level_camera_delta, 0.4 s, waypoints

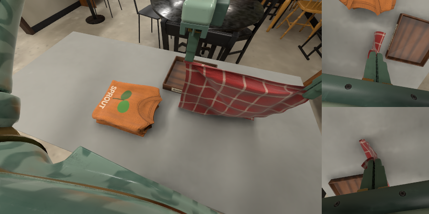R 345 225 183, 0 100 1, -32 0 -95, 2. L 73 193 275, 1 100 0, 32 0 95, 1. Base. Camera 456, 0 84 54, 100 0 0

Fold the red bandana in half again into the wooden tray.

R492524476500500500498 L492523476500500500499 B500500500
